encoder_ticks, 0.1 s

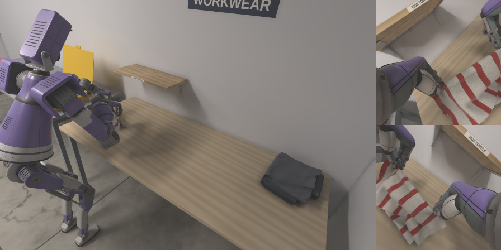R joints 46 25 -46 132 -4 -97 51, 444 -69 911, 19 -1 -98, 98 -2 19, 0, tips 14 43 124, 21 48 125, 5 50 126, -12 47 122. L joints 88 54 -83 117 33 -47 52, 521 107 912, 19 -10 -98, -86 46 -21, 0, tips 14 -37 125, 22 -51 126, 2 -49 125, -13 -47 122. Torso joints 444. Base. Camera -371 -1121 1639, 74 42 -53, 53 -85 7
2566,2328,1527,3554,1999,939,2624,0,14,43,124,21,48,125,5,50,126,-12,47,122,3046,2666,1107,3379,2424,1518,2634,0,14,-37,125,22,-51,126,2,-49,125,-13,-47,122,444,0,0,2048

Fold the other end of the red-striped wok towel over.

2569,2314,1537,3501,1999,957,2634,0,19,71,109,19,30,116,5,39,120,-12,47,122,3052,2638,1094,3320,2454,1540,2596,0,19,-70,110,18,-29,116,5,-40,121,-13,-46,122,444,0,0,2048
